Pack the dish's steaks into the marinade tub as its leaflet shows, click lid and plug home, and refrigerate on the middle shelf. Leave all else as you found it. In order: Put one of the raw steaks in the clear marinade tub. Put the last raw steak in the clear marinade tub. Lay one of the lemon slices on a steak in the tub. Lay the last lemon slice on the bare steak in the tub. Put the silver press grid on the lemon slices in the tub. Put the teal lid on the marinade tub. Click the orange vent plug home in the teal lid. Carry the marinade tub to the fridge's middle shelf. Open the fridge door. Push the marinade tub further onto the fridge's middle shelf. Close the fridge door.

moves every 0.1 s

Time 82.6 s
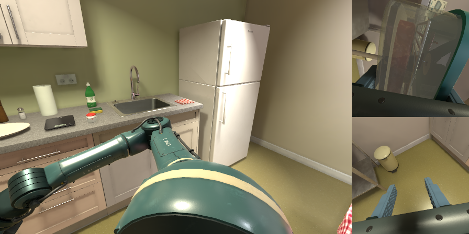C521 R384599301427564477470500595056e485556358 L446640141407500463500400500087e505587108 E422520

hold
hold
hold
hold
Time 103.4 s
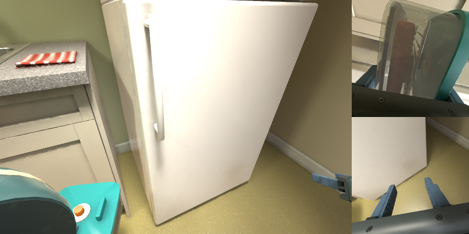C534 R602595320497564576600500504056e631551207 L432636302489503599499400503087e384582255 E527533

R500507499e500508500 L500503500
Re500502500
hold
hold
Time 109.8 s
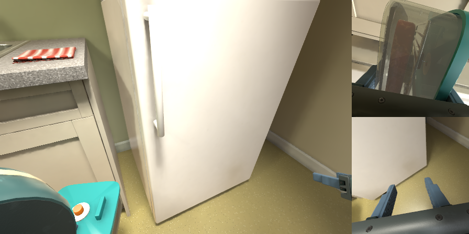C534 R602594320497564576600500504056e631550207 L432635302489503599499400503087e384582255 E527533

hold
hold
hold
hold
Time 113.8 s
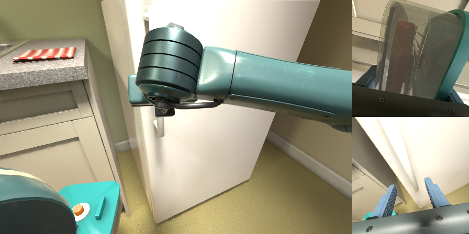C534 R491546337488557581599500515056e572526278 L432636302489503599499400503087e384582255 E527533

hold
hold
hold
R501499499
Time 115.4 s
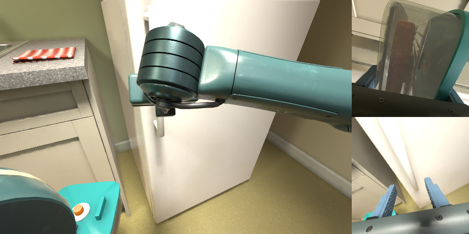C534 R491546337488557581599500515056e572526278 L432636302489503599499400503087e384582255 E527533

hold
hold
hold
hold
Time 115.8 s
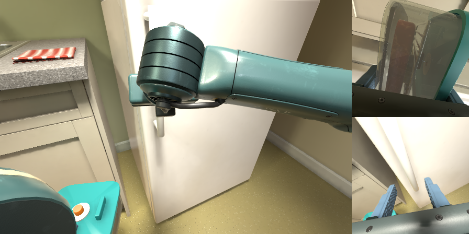C534 R491546337488557581599500515056e572526278 L432636302489503599499400503087e384582255 E527533

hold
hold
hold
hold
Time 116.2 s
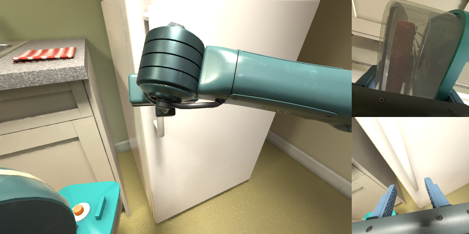C534 R491546337488557581599500515056e572526278 L432636302489503599499400503087e384582255 E527533

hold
R499499505
R498499511
R497500518
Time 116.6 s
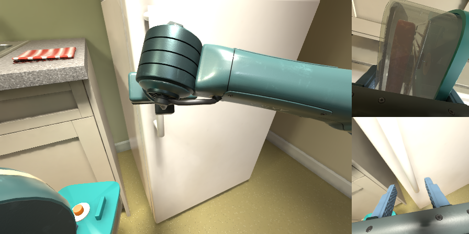C534 R490546339488558581599500515056e571527279 L432636302489503599499400503087e384582255 E527533

R496500522
R496500522500500501500
R497500520
R498500518
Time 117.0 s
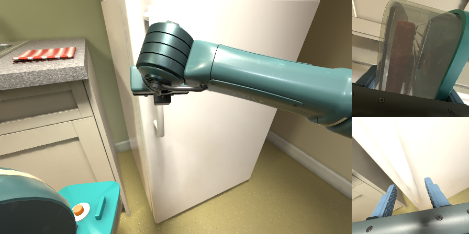C534 R489546348488558581599500515056e567528280 L432636302489503599499400503087e384582255 E527533

R497500516501500500493
R498499513
R499499510500500500493
R500499505500500500493
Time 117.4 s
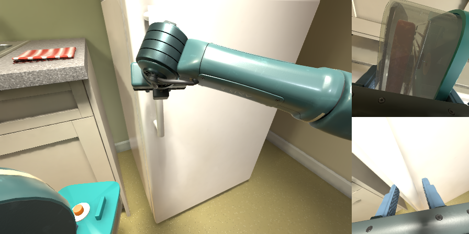C534 R488546354488557581599500515046e564528280 L432636302489503599499400503087e384582255 E527533

R500499501500500501493
R500500499501500500493
R501500500500500500493
R501499500500500500493
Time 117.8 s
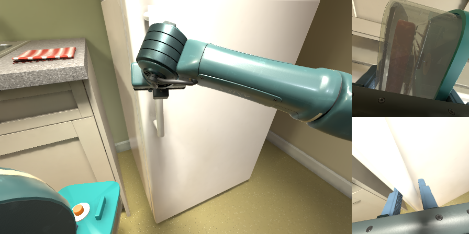C534 R488546355488557581599500515032e564528280 L432636302489503599499400503087e384582255 E527533

R500499499500500500493
R500499499500500500493
R500499499500500500493
hold
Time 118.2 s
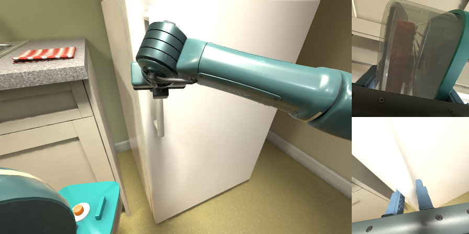C534 R488546355488557581599499515023e564528280 L432636302489503599499400503087e384582255 E527533

hold
R501500500500500502493
R501500500500500502504
hold
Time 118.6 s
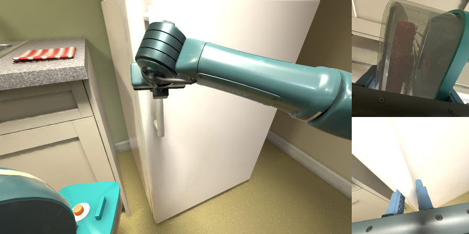C534 R488546355489557581599498515022e563528280 L432636302489503599499400503087e384582255 E527533

hold
hold
hold
hold
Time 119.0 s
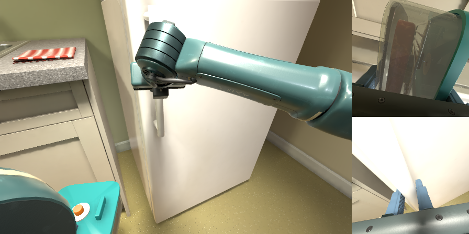C534 R488546355489557581599498515022e563528280 L432636302489503599499400503087e384582255 E527533

hold
hold
hold
hold
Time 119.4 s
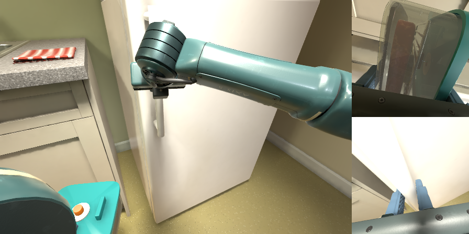C534 R488546355489557581599498515022e563528280 L432636302489503599499400503087e384582255 E527533

hold
hold
hold
hold
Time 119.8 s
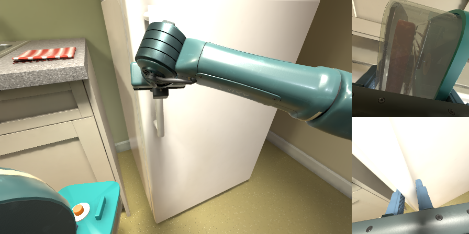C534 R488546355489557581599498515022e563528280 L432636302489503599499400503087e384582255 E527533

hold
hold
R504500495500499502500
R506500491500498502500
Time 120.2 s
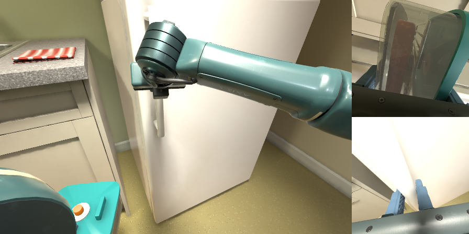C534 R488546354488557581599498516022e564528280 L432636302489503599499400503087e384582255 E527533

R509500486500498503500
R512500482499498503500
R514500478498498503500
R515500478498498503500
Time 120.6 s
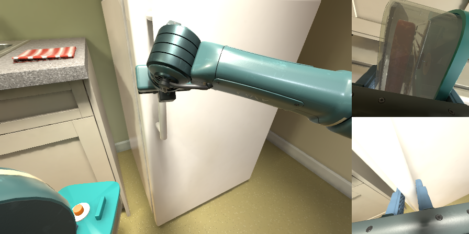C534 R490546350484556581598498521022e570529279 L432636302489503599499400503087e384582255 E527533

R513500481498499503500
R513500482498499503500
R517500477498497503500
R522500471499495502500
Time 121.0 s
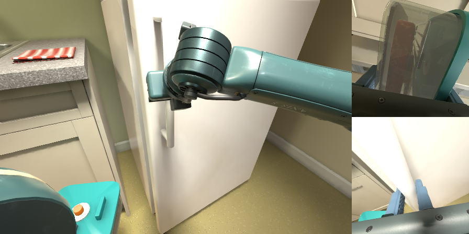C534 R496546341479557580596498527022e580530277 L432636302489503599499400503087e384582255 E527533

R526500466499493502500
R529500463499492502500e543505478
R531500463499492502500
R532500464499492502500
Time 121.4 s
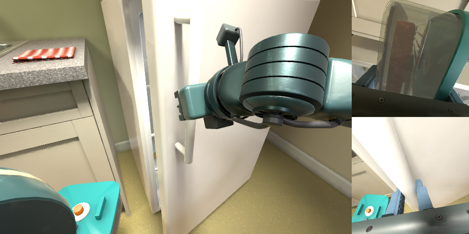C534 R508546326469556576592498539022e598532267 L432635302489503599499400503087e384582255 E527533

R533500465499492502500
R534501465499492502500
R534501466498493501500
R535502467498494501500
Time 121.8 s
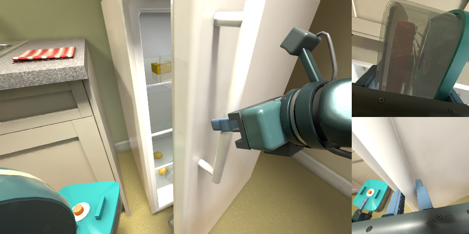C534 R523545312459556572586499551022e615538251 L431635302489503599499400503087e383582255 E527533

R536502468498495501500e532509449
R537502469498496501500
R538503470498496501500
R538503471498496501500
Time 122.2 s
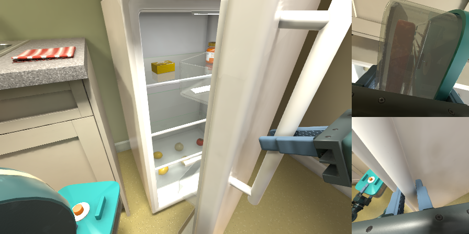C534 R540545300452556568581499558022e628542227 L432635302489503599499400503087e383581255 E527533

R539504472497496501500
R539504473497496500500
R540504474497496500500 L500496500
R540504475497495501500
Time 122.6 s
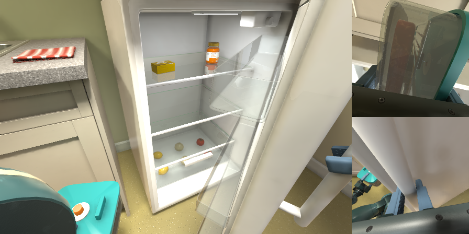C534 R558545290448556564577498564022e631546201 L431635302489503599499400503087e383581255 E527533

R541504477497496501500
R542504478497497500500
R543504480497497500500
R544504481497497500500
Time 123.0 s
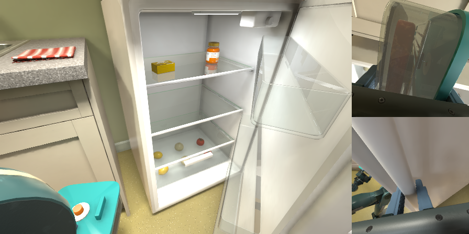C534 R577545282444556561573498568022e627545182 L431635302489503599499400503087e384581255 E527533

R545504482497498501500
R545504484497498501500
R545504486497498500500
R543504487497498500500
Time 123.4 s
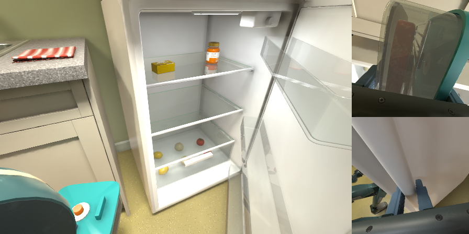C534 R597545277442556559571498571022e624543174 L432635302489503599499400503087e384581255 E527533

R537504490498498501500
R530504491498498501500
R522504493
R514504494
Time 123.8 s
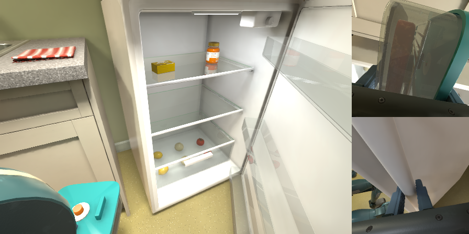C534 R610545275440556558569499572022e625544175 L432635302489503599499400503087e384581255 E527533

R507504495
hold
R501504495
hold
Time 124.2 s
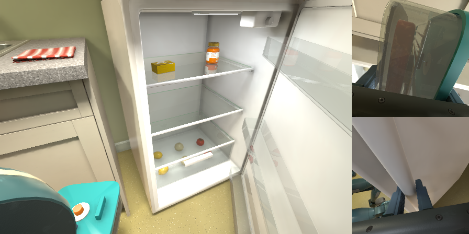C534 R612545275440556558569499572022e625544175 L432635302489503599499400503087e384581255 E527533

hold
hold
hold
hold
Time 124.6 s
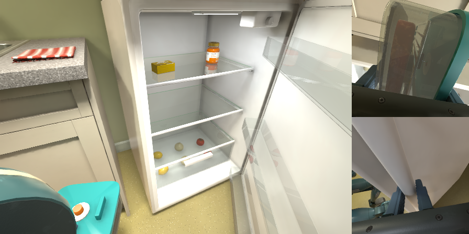C534 R612545275440556558569499572022e625544175 L432635302489503599499400503087e384581255 E527533

hold
hold
hold
hold
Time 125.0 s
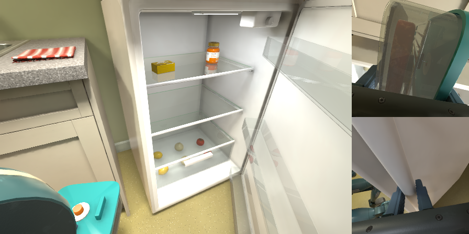C534 R612545275440556558569499572022e625544175 L432635302489503599499400503087e384581255 E527533

hold
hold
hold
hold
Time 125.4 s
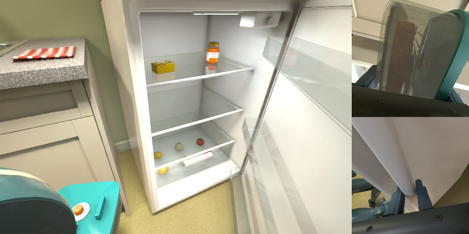C534 R612545275440556558569499572022e625544175 L432635302489503599499400503087e384581255 E527533

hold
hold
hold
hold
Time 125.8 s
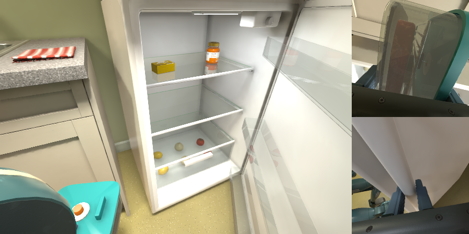C534 R612545275440556558569499572022e625544175 L432635302489503599499400503087e384581255 E527533

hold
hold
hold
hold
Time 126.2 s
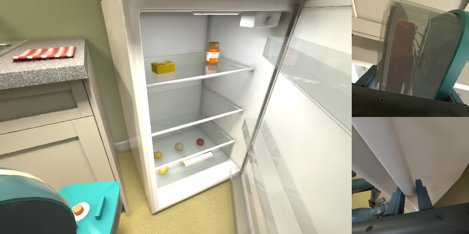C534 R612545275440556558569499572022e625544175 L432635302489503599499400503087e384581255 E527533

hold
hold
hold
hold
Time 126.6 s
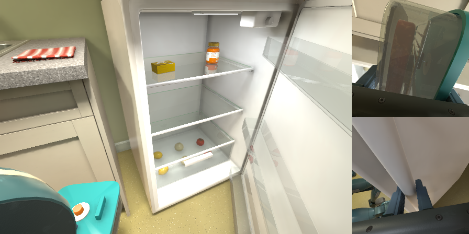C534 R612545275440556558569499572022e625544175 L432635302489503599499400503087e384581255 E527533

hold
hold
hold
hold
